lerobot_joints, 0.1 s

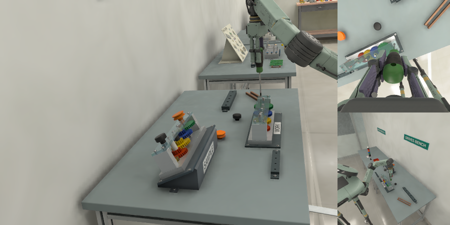R joints -33 115 57 98 57 115 141, 591 -158 270, 0 0 -100, -66 -75 0, 33. Torso joints 603. Base. Camera 915 1337 568, 5 -95 -32, -99 -2 -11
{"j1.pos": -33.1, "j2.pos": 115.3, "j3.pos": 56.9, "j4.pos": 97.8, "j5.pos": 56.9, "j6.pos": 115.4, "j7.pos": 141.0, "grip.pos": 27, "t1.pos": 603.3, "forward.pos": 0.0, "left.pos": 0.0, "turn_left.pos": 0.0}

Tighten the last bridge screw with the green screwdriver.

{"j1.pos": -32.8, "j2.pos": 118.5, "j3.pos": 58.0, "j4.pos": 97.1, "j5.pos": 54.5, "j6.pos": 113.7, "j7.pos": 130.9, "grip.pos": 0, "t1.pos": 603.3, "forward.pos": 0.0, "left.pos": 0.0, "turn_left.pos": 0.0}
